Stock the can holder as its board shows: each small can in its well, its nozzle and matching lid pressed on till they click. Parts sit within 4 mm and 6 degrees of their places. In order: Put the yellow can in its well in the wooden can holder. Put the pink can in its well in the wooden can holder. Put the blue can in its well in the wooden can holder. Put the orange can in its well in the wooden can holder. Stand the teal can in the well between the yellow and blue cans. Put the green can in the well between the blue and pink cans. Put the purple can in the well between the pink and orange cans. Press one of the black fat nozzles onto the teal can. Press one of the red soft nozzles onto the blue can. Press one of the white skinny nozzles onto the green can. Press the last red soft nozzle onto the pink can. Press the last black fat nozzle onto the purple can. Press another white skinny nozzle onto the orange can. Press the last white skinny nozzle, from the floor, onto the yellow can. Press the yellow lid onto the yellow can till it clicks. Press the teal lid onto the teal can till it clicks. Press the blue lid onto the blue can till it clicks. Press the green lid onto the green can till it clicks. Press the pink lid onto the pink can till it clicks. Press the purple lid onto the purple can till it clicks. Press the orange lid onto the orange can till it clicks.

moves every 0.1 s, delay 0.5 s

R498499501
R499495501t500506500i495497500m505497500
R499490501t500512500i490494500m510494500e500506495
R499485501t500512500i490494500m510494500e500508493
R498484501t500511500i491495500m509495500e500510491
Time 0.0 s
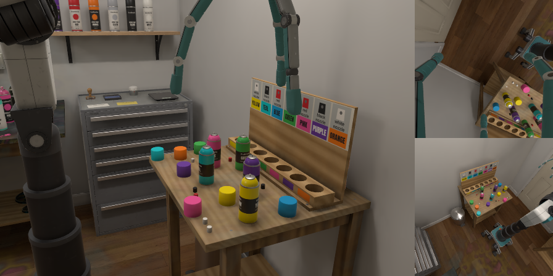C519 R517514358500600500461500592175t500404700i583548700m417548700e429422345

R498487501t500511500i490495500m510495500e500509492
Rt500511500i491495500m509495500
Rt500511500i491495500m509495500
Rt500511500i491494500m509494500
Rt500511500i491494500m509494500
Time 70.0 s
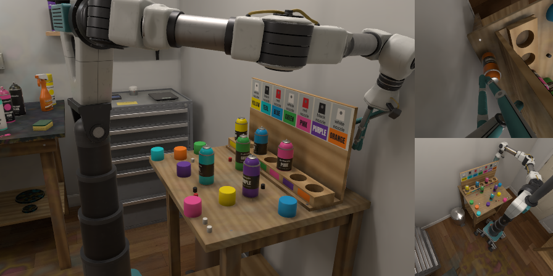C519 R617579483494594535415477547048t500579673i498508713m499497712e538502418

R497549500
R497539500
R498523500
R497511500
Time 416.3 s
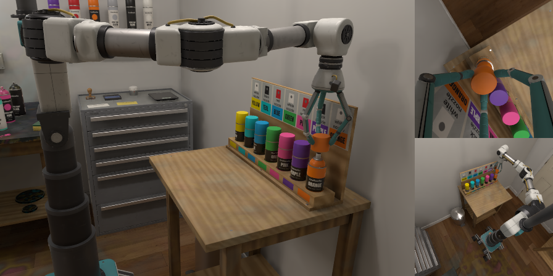C519 R584573474500600500420500560044t500472698i524515699m475514699e498505440

hold
R497506500
R497515499
R497522499
R498525500t500513498i480488494m520490494
R498524500
R498522500
R498518500
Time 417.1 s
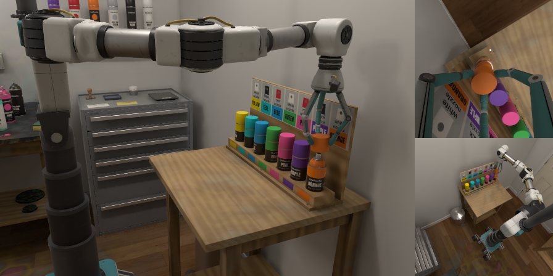C519 R584574474500600500420500560044t500472698i524515699m475514699e498505439

R498515500e500506505
R498513501e501504506
R498515501
R498515501
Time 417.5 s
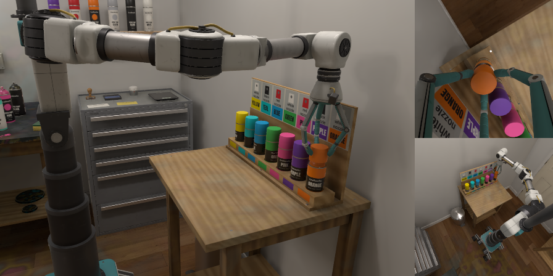C519 R584582473500600500420500560045t500471699i525514699m475515699e497509439

Rt500515496i480489494m518488495
R498508500
R499502500
R499497500
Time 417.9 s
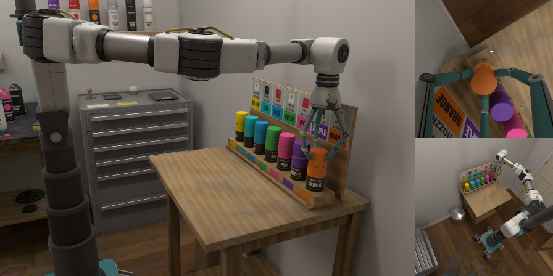C519 R584585473501600500420501560046t500470699i525514699m476515698e497510439

R498493501
R498490501
R498487501
Rm520488493
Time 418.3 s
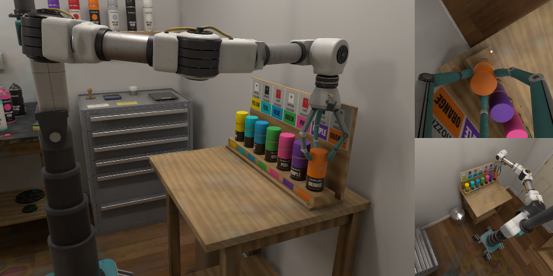C519 R584585473501600500420501560046t500470698i525514698m475515698e497511440

R497490502
hold
hold
hold
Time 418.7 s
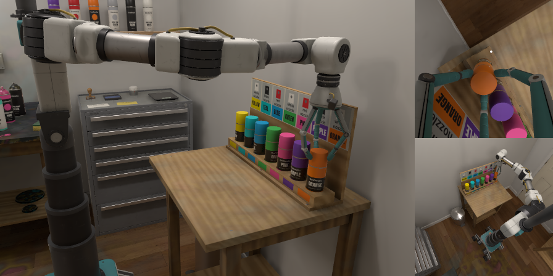C519 R584584473500600500420500560046t500470699i525514698m475515699e497510440

hold
R497503500
R497507499
R497507499
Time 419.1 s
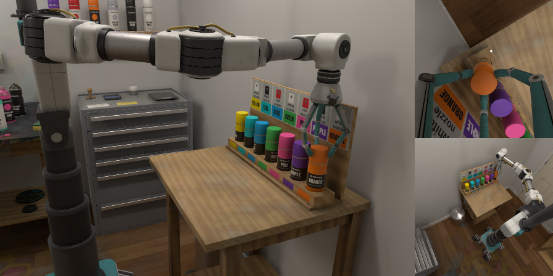C519 R584582474500600500420500560046t500470699i525514698m475515699e497509439

R498504500
hold
R498497501
Ri481488495m520489494
hold
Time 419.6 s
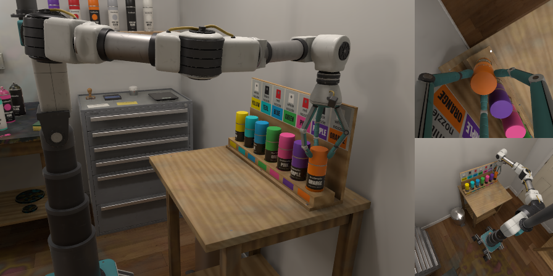C519 R584583473500600500420500560046t500470699i525514698m475515699e497509439

hold
hold
R498498501t500508498i490494497m510494497
Rt500499500i499500500m500500501
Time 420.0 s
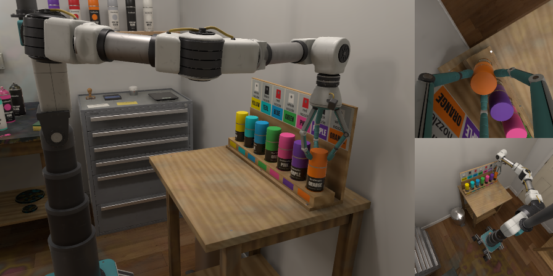C519 R584584473500600500420500560046t500470699i525514698m475515699e497510439

Ri501500500m499500500
Rt500499500i501501500m499501500
Rt500498500i502501500m499501499
Rt500498500i502501500m498501500
Rt500495500i504503500m495502500
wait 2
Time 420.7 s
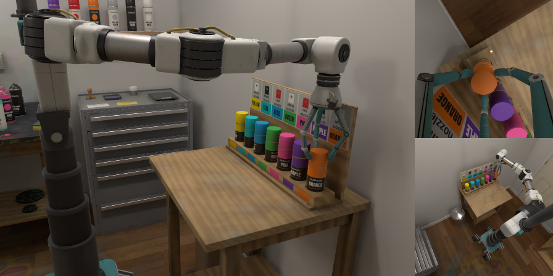C519 R584584473500600500420500560050t500468699i527515699m474516699e497510439

Ri501501500
R497492500t500500501
R497480500m499500501
R495464499
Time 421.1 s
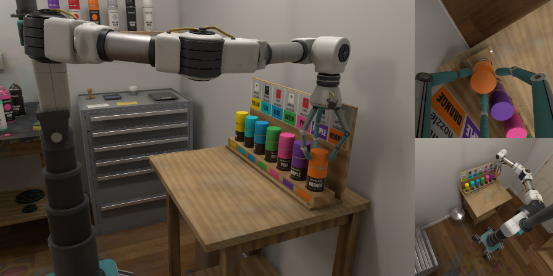C519 R584584473500600500420500560058t500464699i530517699m470518699e497510439

R490448497e499479492
R479444492e493477475
R462448485
R447460479
R438469474
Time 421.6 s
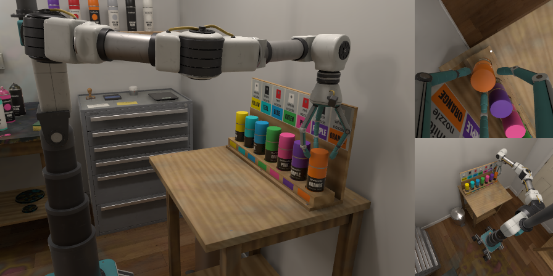C519 R584581473500600500420500560062t500463700i532518699m468519700e497509439

R434474473
R434477474
R440481477e468496450
R451485482e473495463
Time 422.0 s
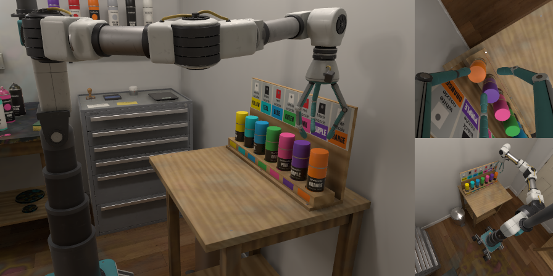C519 R577565471501600500420501560062t500463700i532518699m468519700e495503431

R465490488
R480494494
hold
hold
